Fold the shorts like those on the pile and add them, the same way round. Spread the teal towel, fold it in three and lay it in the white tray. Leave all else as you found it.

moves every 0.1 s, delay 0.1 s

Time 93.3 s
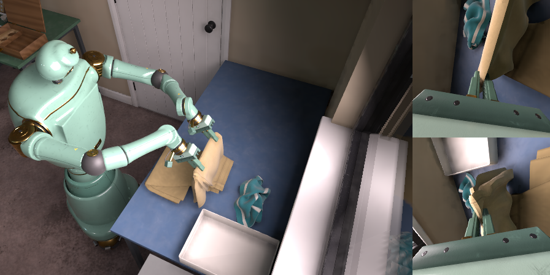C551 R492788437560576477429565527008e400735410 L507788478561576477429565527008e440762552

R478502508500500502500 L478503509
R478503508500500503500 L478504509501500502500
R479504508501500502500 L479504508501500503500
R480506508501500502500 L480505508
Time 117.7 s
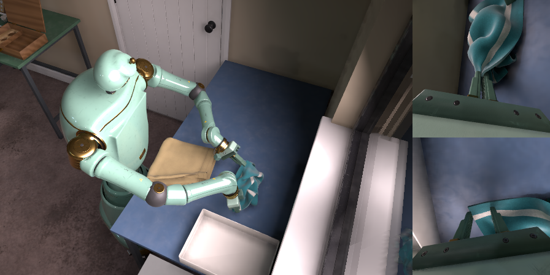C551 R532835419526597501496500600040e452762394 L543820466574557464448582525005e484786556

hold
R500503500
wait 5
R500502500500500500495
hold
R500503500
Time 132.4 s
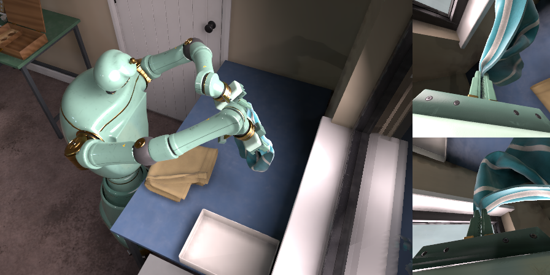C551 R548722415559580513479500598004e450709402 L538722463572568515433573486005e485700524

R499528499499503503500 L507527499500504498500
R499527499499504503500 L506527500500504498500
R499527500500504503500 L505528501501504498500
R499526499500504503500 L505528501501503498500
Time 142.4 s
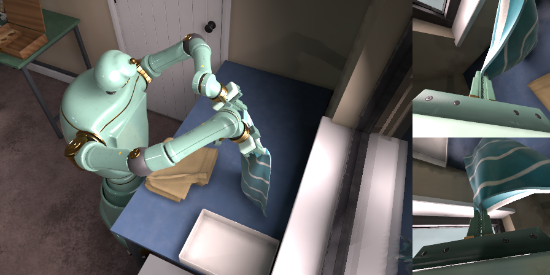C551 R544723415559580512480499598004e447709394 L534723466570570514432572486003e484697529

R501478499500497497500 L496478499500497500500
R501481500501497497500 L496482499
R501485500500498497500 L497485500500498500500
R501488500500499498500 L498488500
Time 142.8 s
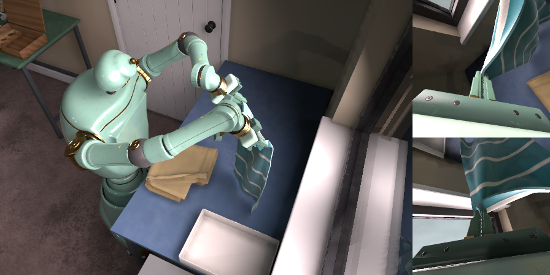C551 R545714414562577516476500597004e447705399 L532714465569570517432571483003e480692525

R500491500500499499500 L498492500500499500500
R500494500 L499495500
L499497500
hold
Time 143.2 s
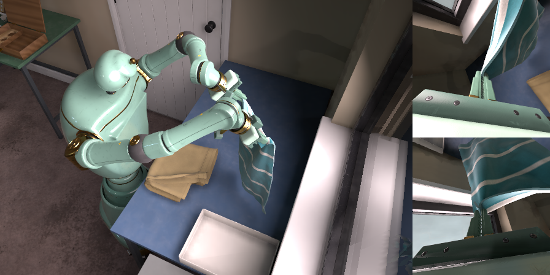C551 R546710414563576517475500597004e448704402 L532710465569570518432571482003e478691523

hold
hold
L500500500499499501500
hold
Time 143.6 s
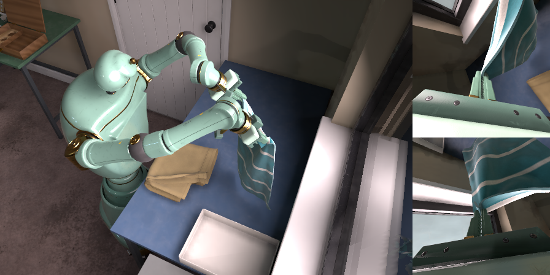C551 R546710414563576516475500597004e448704402 L532710465569570518432571482003e478691523

L499499500500500500500
hold
L499499501
hold
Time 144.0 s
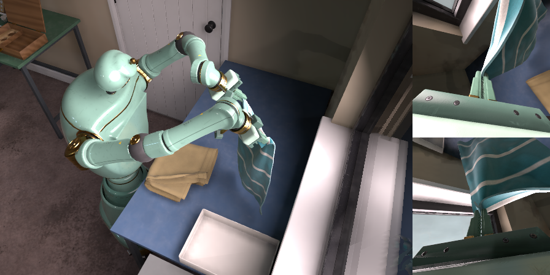C551 R546710414563576517475500597004e448704402 L532710465569571518432571482003e478691522

R499499501
hold
hold
hold
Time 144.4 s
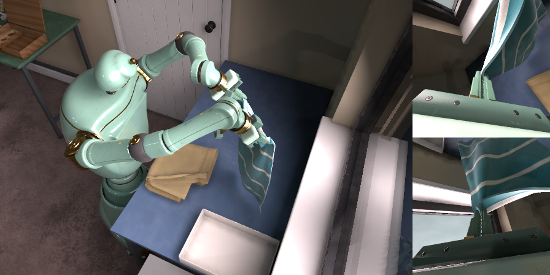C551 R546710414563576516475500597004e448704402 L532710465569571518432571482003e478691523

hold
hold
hold
B500500501
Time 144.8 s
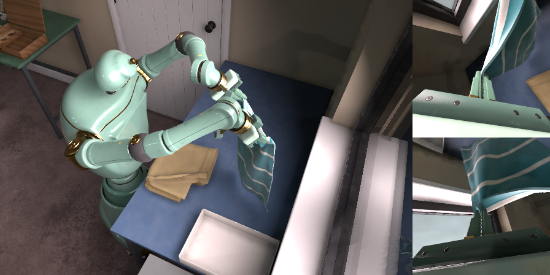C551 R546710414563576517475500597004e448704402 L532710465569571518432571482003e478691523

B501502503
B502504506
B503505508
B504506510
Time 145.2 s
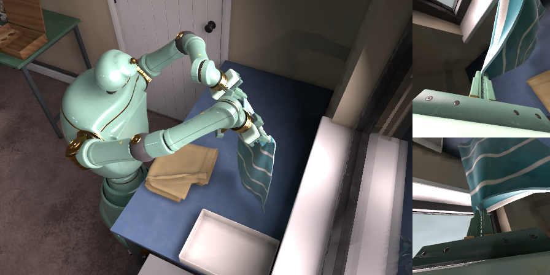C551 R547710416563576517474500597004e449704404 L533710467568570518432571481003e478691524

B505507512
B505508514
B505508515
B505508514
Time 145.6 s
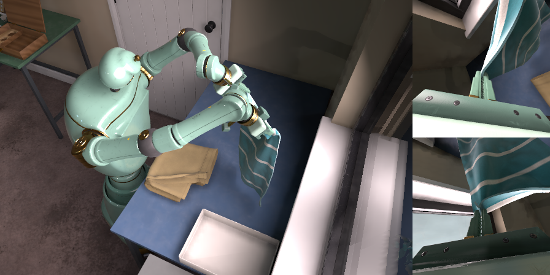C551 R552710424563576519470500596004e455704408 L536710474568571521433571479003e480691530

B505508514
B505507513
B504506511
B503505508
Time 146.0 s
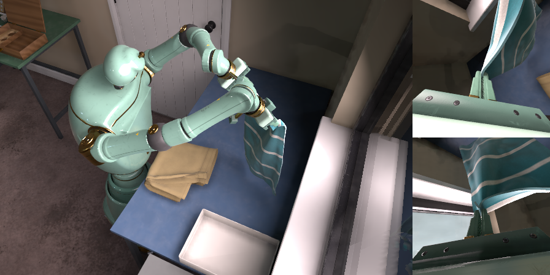C551 R558710434562576522466500594004e461704414 L540710484567571524434571476003e481691536

B502504505
B501502503
hold
hold
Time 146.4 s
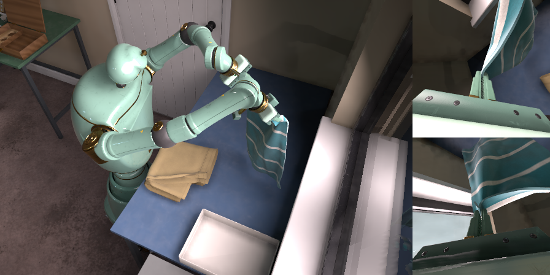C551 R560710439561576523465500594004e464704416 L541710488566571525434571475003e481691539

B501500501
B501501502
hold
B501502502
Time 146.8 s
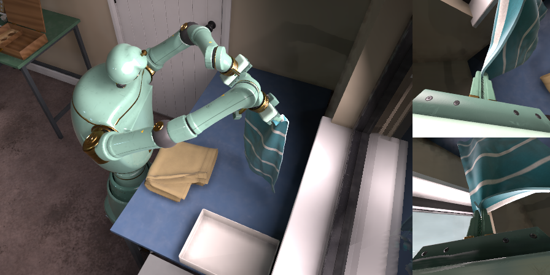C551 R561710439561576523464500593004e465704417 L541710488566571525434571475003e482691540

B502502504
B501502504
B501502504
B502503504
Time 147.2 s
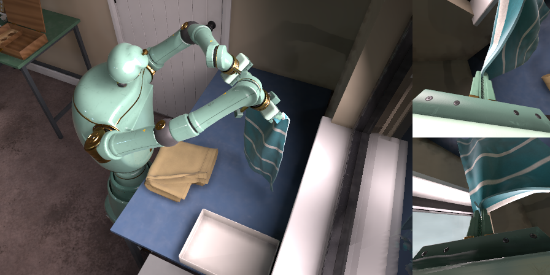C551 R562710442561576524464500593004e466704418 L542710490566571526434571474003e482691541

B502503505
B502503506
B502503506
B502504506
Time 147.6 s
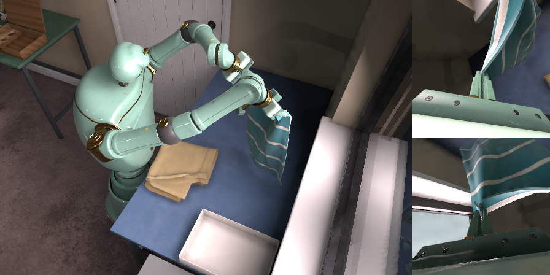C551 R564710445561576525462500593004e468704420 L543710494566571527435571473003e482691543

B503504507
B503504507
B503504507
B502504507
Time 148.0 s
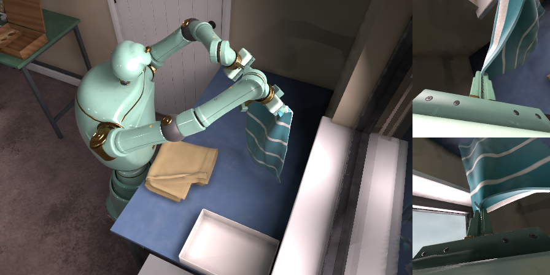C551 R566710450560576526460500592004e471704423 L545710498565571528435571472003e483691547

B502504507
B503505508
B503505508
B503504508
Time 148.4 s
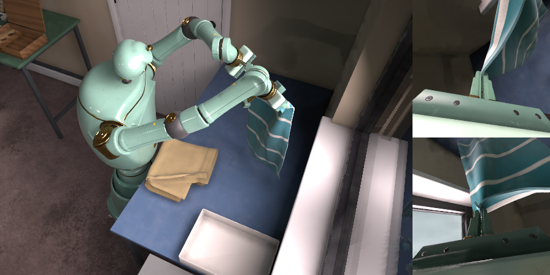C551 R568710455560576527458500591004e474704427 L546710503565571529436571470003e483691550

B503504508
B503505508
B503505508
B503505508
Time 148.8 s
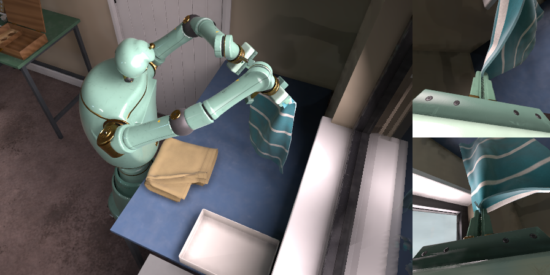C551 R571710461559576529456500590004e478704430 L548710508564571531437571469003e483691554

B503504508
B503504508
B503504507
B503504507
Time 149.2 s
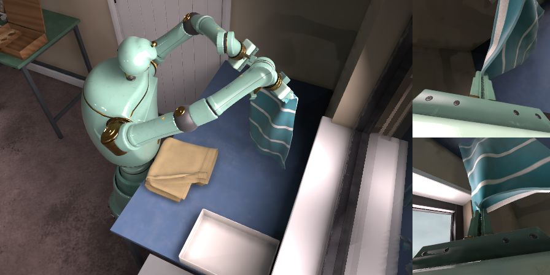C551 R574710467558576530454500589004e481704434 L549710514563571532438571467003e483691558

B502504507
B502504507
B503504507
B503504506
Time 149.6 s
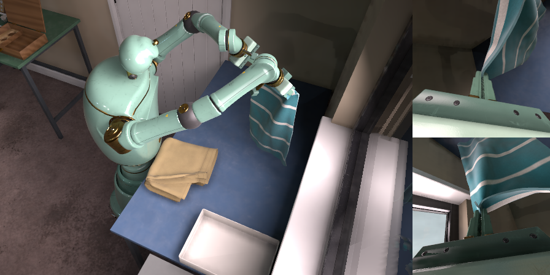C551 R575710473557576531452500588004e484704437 L550710519562571534438571466003e484691561

B502504505
B502503505
B502503505
B501503505
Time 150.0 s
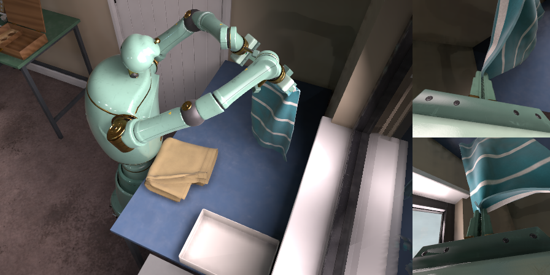C551 R577710477557576532451500587004e486704440 L551710523562571535439571465003e484691564

B501502504
B501502504
B501502503
B501501502
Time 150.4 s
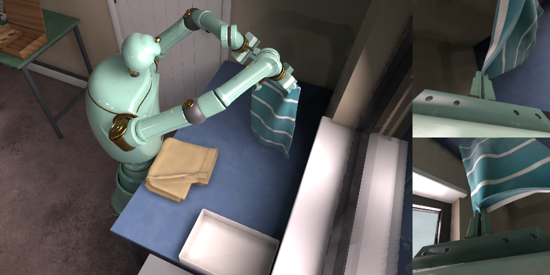C551 R578710481556576533449500586004e487704443 L551710526561571536439571464003e484691566

B501501502
B501501502
hold
hold
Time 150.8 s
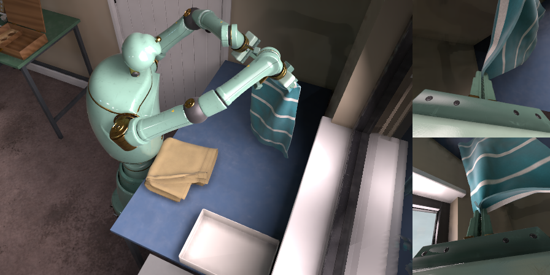C551 R579710482556576533449500586004e488704444 L552710527561571536440571464003e484691567

B500501501
B501501502
B501502503
B502503505
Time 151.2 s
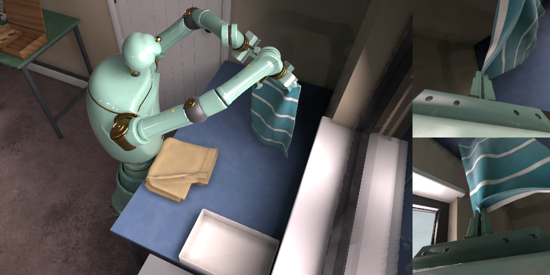C551 R579710483556576534449500586004e489704444 L552710528561571536440571463003e484691568

B502503506
B503504507
B503505509
B503506510
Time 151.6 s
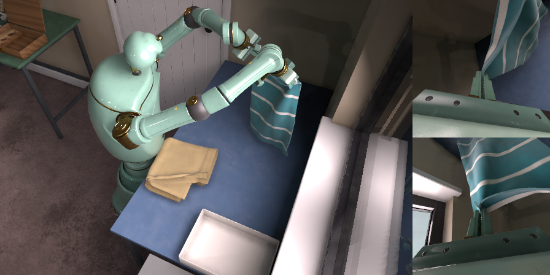C551 R580710487556576535447500585004e491704447 L552710532560571537440571462003e484691571

B504507511
B505507512
B505507513
B505508514
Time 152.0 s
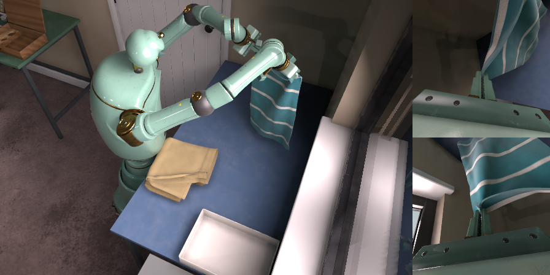C551 R583710496554576536444500583004e495704453 L553710540559571539442571460003e483691576

B505508514
B506509515
B506509516
B505509516
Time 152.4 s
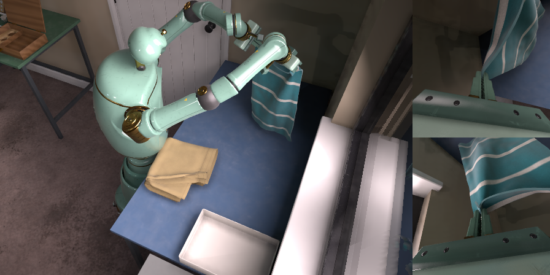C551 R586710508553576539441500580004e499704460 L554710550557571542443571458003e483691583

B505509515
B506509515
B506509515
B506509515
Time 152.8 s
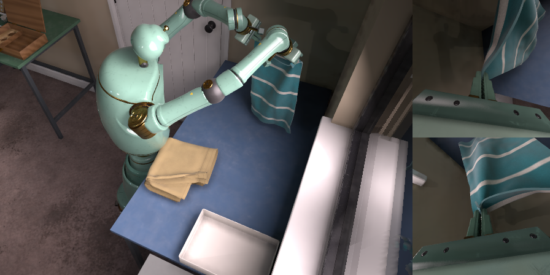C551 R588710520551576541437500578004e504704469 L554710560555571544445571455003e482691591

B505508515
B505508514
B505508513
B504507512
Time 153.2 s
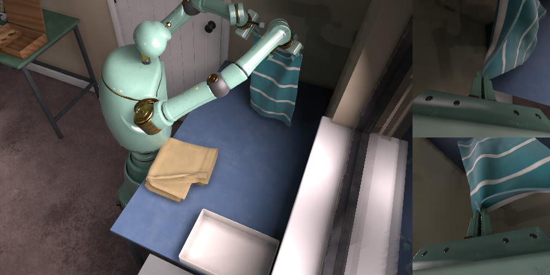C551 R590710532549576543434500575004e508704477 L555710571553571547447571453003e480691598

B504506511
B504505510
B503505509
B502505507
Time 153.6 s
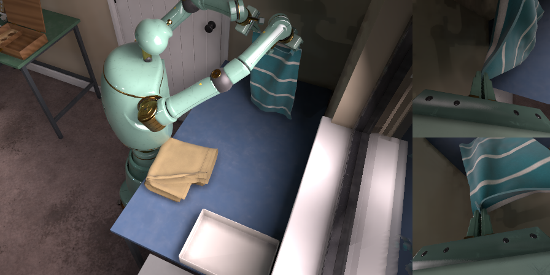C551 R591710541547576545431500572004e511704483 L554710579551571549449571451003e479691603

B502504505
B502502504
B501501503
hold
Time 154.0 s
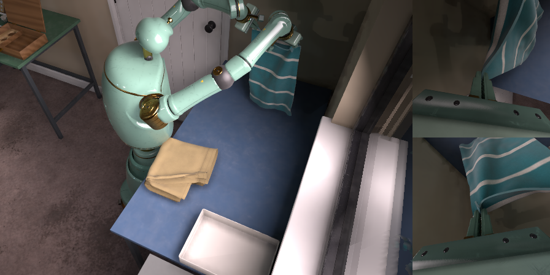C551 R591710546547576546430500571004e512704487 L554710583551571549450571450003e478691606

B502503504
B505507513
B508513524
B512520534
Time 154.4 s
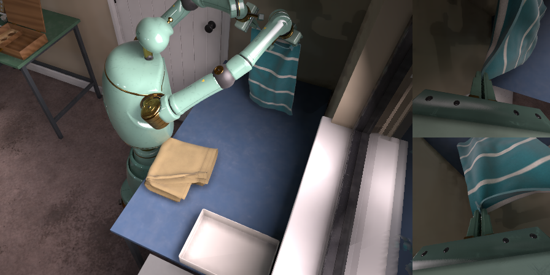C551 R591709550546575547428500570004e514704490 L553709586550570551451571449003e478691609

B515525541
B517529548
B518531552
B518531553
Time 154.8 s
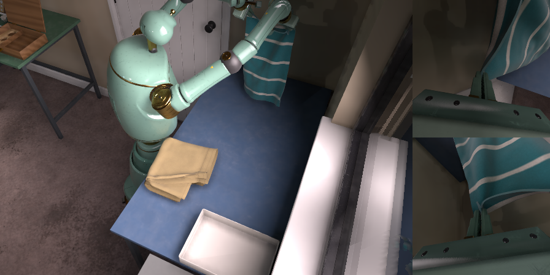C551 R592710584540576552420500561004e522704514 L550710615543571556457571444003e471691627

B518530552
B516528547
B514524541
B512519532
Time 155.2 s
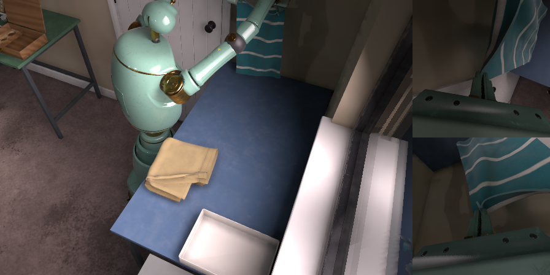C551 R586710625531576557412500548004e527704545 L539710649534571562466571438003e460691649

B508513522
B504506511
R500499496501499500500
hold
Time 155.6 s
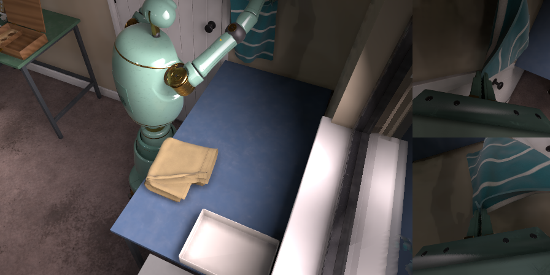C551 R580710643527576559409500542004e528704559 L533710665530571564471571435003e454691658

hold
R498499501
hold
hold
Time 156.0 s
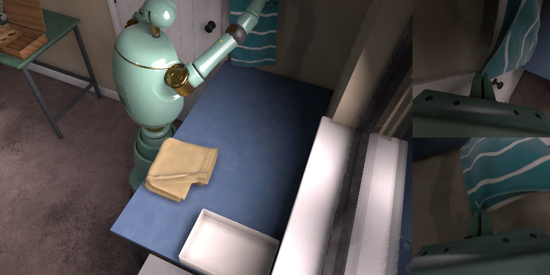C551 R581710643527575560409500541004e529704559 L533710664530571564471571436003e454691658

hold
hold
hold
hold
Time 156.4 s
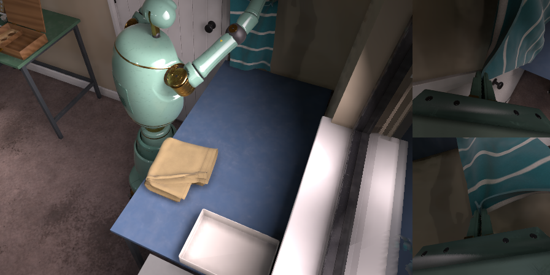C551 R581710642527575560409500541004e529704559 L533710664530571564471571436003e454691658

hold
hold
hold
hold
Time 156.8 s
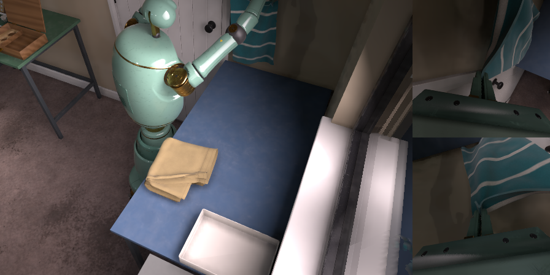C551 R581710642527575560409500541004e529704559 L533710664530571564471571436003e454691658

hold
hold
hold
R500501499 L500501499
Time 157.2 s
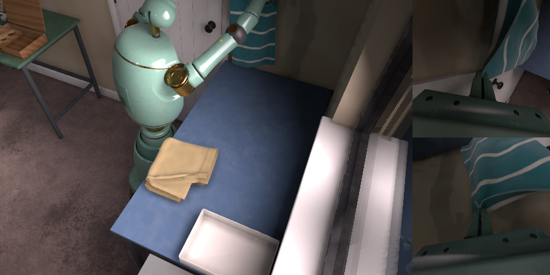C551 R581710642527575560409500541004e529704559 L533710664530571564471571436003e454691658

R500502499 L500503499
R502505498 L502505498
R502508497 L503508498
R503511496 L503511496
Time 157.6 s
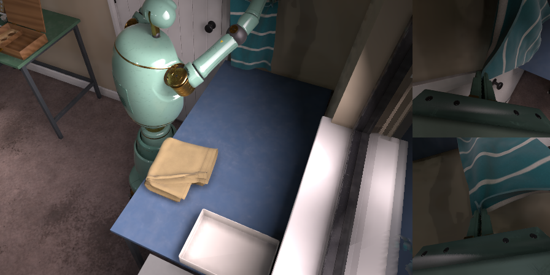C551 R581711642527575560409500541004e530705557 L533711664530571564471571436003e455691658

R503513495499500500500 L503513494
R503515492499500501500 L502515492
R501516490 L501517491
R498517489499499501500 L499517489
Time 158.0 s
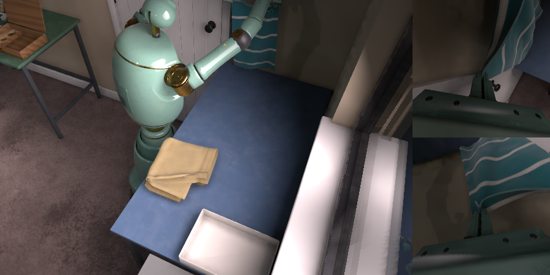C551 R583717640527576559409500541004e534708552 L535717661530570565471571436003e456693659

R496516487 L496515487
R493513484 L492513484
R490512480499500501500 L490512481
R489513478498500501500 L489512479
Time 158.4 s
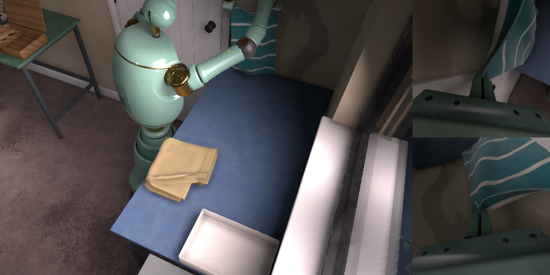C551 R582724634526577559409500541004e540712542 L534724656530570565471571436003e457693658

R489514479 L489513480
R490514481498499501500 L490514482
R491514482 L491515482
R491516483498500501500 L491516482
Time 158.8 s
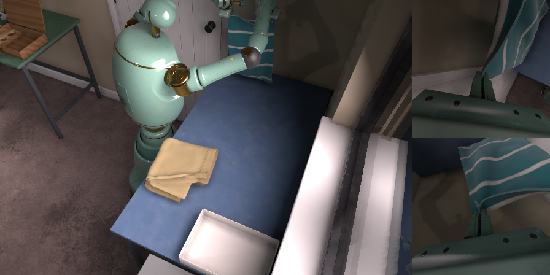C551 R578730626526578557409500541004e543715531 L530730647530570565471571436003e456691656

R491516483498500501500 L491516483
R492516483498499501500 L491516483
R492517483498499501500 L492517483
R492517483498500502500 L492517484
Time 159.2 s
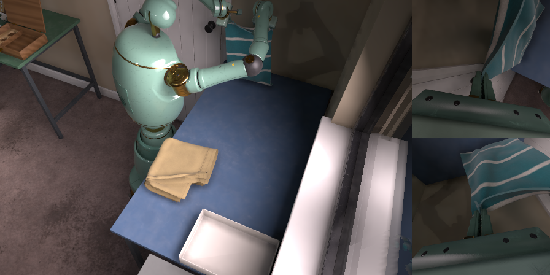C551 R574737618525580555409500541004e544719522 L526737640530570565471571436003e457690652

R492517483 L492517484
R492517484498500501500 L491516484
R491517484 L491517483
R491517484498499501500 L492517484
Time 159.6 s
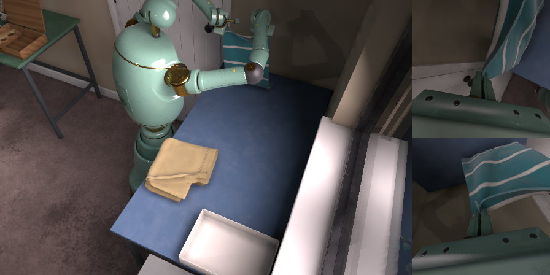C551 R571745611524581553409500541004e545722514 L523745633530570565471571436003e459690648

R492517483498499501500 L492517484e507504491
R493517484498500501500 L492516484e507505491
R492517484498500501500 L491517484
R492517484 L492517484
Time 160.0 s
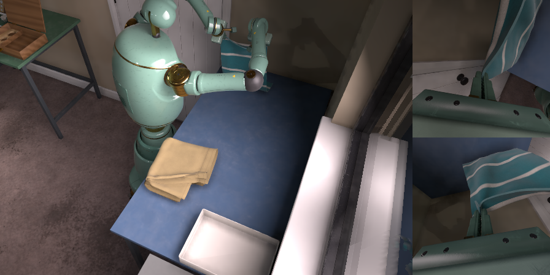C551 R568753604523583551409500541004e545726507 L520753626530570565471571436003e462692644

R492516484499499501500 L492517484
R492517484498500501500 L492518484
R492518484498500501500 L492518484
R492517485498500501500 L492517484
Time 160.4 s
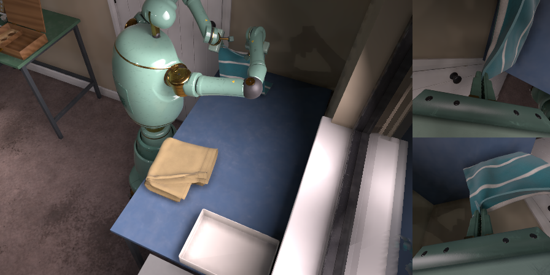C551 R565760597522584549409500541004e543730500 L517760619530570565471571436003e464693638

R492517485 L492517485
R492517485498499501500 L492516486
R493515487 L493515487
R494513489499500501500 L494513489
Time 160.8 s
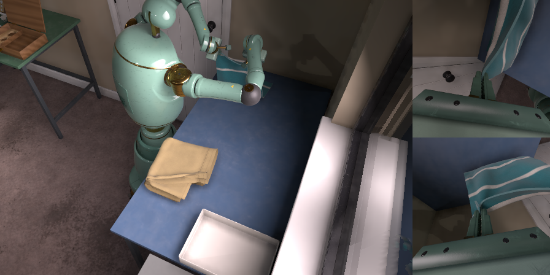C551 R562768590521585547409500541004e541733494 L514768612530570565471571436003e467695632

R495511491499500501500 L495511491
R496509492 L496509492499500501500
R497507494499500500500 L497507494
R498504496 L498504496
